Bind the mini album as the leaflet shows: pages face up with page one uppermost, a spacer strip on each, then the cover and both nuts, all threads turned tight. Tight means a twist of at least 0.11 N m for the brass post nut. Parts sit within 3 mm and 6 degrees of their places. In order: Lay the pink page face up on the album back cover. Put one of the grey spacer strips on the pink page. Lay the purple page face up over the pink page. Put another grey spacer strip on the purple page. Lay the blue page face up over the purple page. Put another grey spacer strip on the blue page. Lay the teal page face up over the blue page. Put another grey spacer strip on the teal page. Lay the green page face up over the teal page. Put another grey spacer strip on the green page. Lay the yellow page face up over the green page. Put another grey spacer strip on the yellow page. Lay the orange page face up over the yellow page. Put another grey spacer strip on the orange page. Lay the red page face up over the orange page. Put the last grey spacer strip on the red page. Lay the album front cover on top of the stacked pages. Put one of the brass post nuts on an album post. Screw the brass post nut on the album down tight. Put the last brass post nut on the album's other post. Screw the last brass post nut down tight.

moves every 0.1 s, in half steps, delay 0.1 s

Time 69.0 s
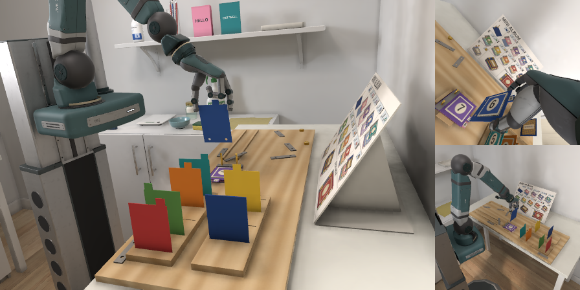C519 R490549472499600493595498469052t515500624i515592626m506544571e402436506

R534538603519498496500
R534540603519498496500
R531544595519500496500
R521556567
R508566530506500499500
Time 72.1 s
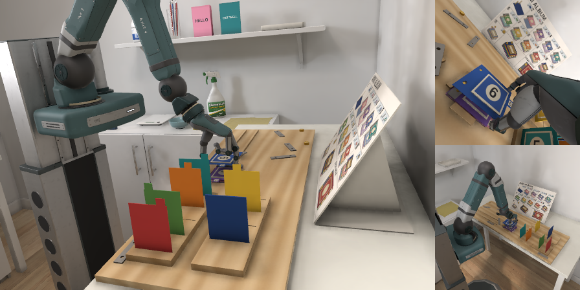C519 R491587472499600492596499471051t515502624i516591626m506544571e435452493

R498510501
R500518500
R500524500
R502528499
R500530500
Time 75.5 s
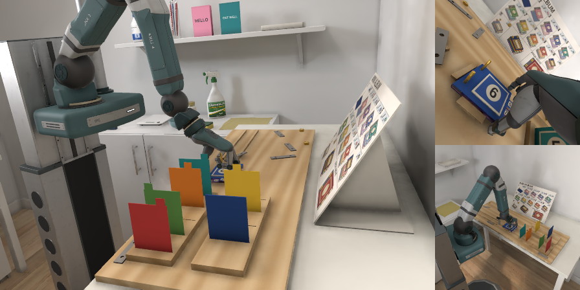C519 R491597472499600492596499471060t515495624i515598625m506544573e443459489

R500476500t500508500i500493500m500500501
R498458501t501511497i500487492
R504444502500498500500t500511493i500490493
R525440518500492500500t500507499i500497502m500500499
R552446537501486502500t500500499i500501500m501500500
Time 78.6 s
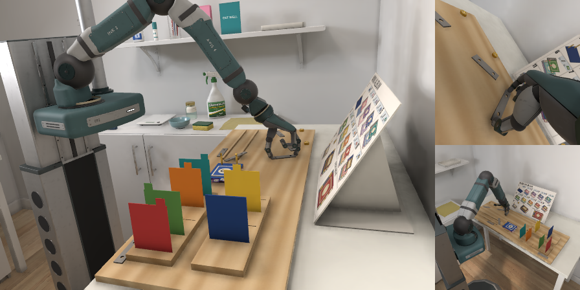C519 R541599508499600492600502505045t515506621i515587622m506544574e460476509

Rt500505494i500497497
Rt500504501i501495503m500500499
Rt499507504i501490504m500500497
hold
Rt500509498i501490498m500500497
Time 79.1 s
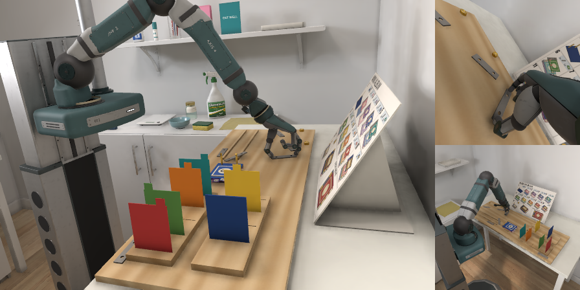C519 R541600508499600492600501505043t515508619i515587619m506544573e460476509

R496508500501502502500m500500497
R496508500504506502500m500500497
R497508499509512504500m500500497
R498508497513520502500t500505499m500500497
R497508495517524501500
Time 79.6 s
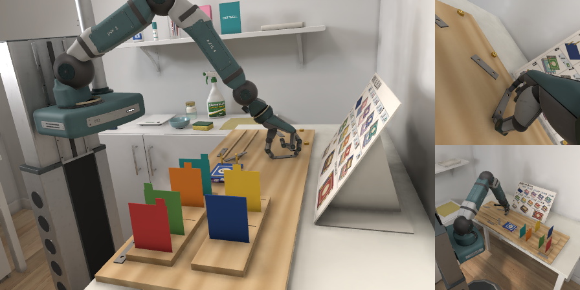C519 R541600508498600495600502501041t515510618i515589618m506544568e460476509

R497508495514522501500t500506499m500500497
R498506497512518500500
R498500497
R496490498i501489500m500501498
R488476495501502502500
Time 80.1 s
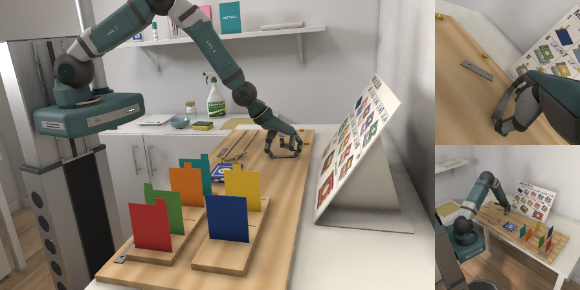C519 R541600508499600506599502486042t516509618i515588618m506544564e460476508

R477462493500502500500
R450462483501504497500
R424468473501506497500
R406472467501508497500
R401472466501510497500
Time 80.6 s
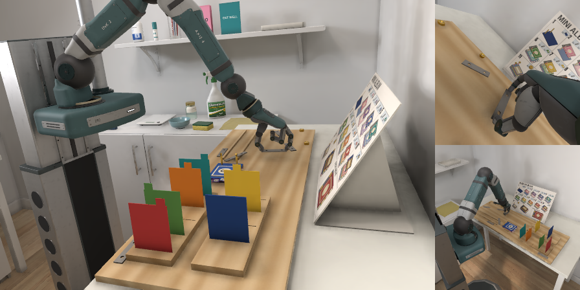C519 R531592505500600507598501483043t516508618i515587618m506545563e453466507

R401472466499510498500
R403472467499510498500
R405472466499510498500
R411476467499512498500
R436496478
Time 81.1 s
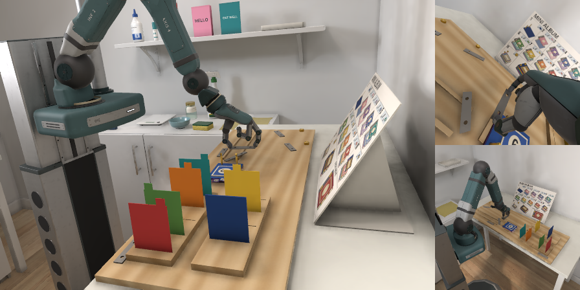C519 R506585497504600506596498474043t516508618i515587618m506545563e439453504

R464516486500504500500
R486518492
hold
hold
hold
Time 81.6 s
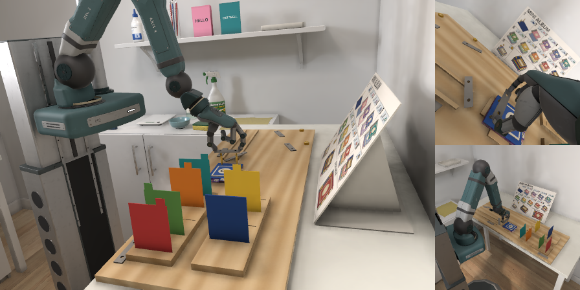C519 R496586493505600506595497470043t516508618i515587618m506545563e437451502

hold
R500500500500500500500
hold
R502502499499500503500
R505504497501498509500
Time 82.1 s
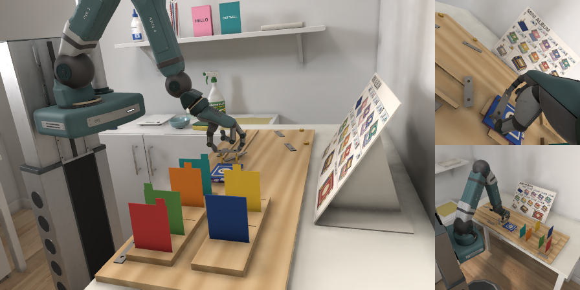C519 R496586493505600506595497470043t516508618i515587618m506545563e437451502

R505506497499498510500
R503506498
R502506499
R500506500500500500500
R498506501
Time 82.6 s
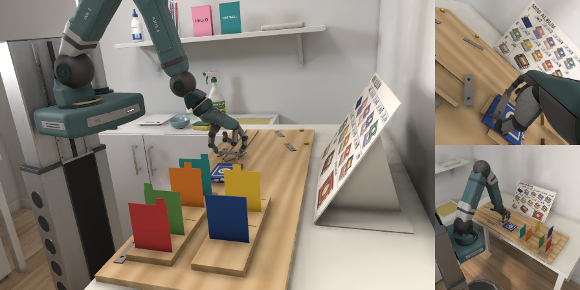C519 R497587493500600506596502471043t516508618i515587618m506545563e438452501

R500510500
R500512500
R500512500
R500512500
R500512500
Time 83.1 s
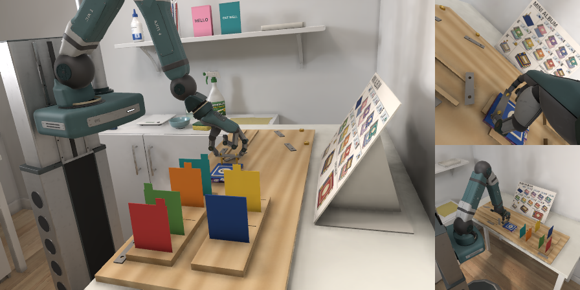C519 R497590493500600506596502471043t516508618i515587618m506545563e440454501

R500512500
R500510500
R500510500
R500512500
R500514500
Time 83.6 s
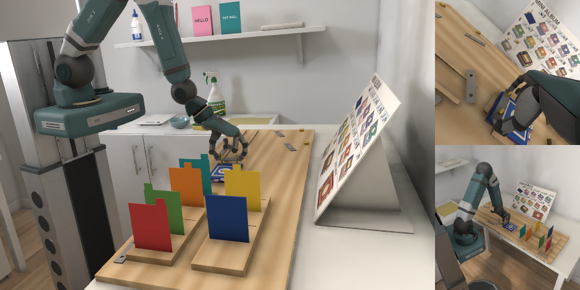C519 R497593493500600506596502471043t516508618i515587618m506545563e442456500

R500512500
R500510500
R499512498
R499510498
R500504500
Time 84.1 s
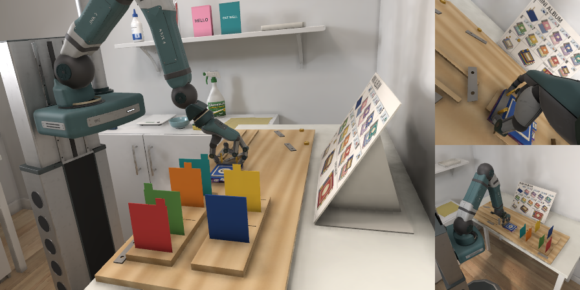C519 R497596493499600506596502471043t516508618i515587618m506545563e445459500

hold
hold
hold
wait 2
Rt499504500i500495500
R500498500t500499500i500499500
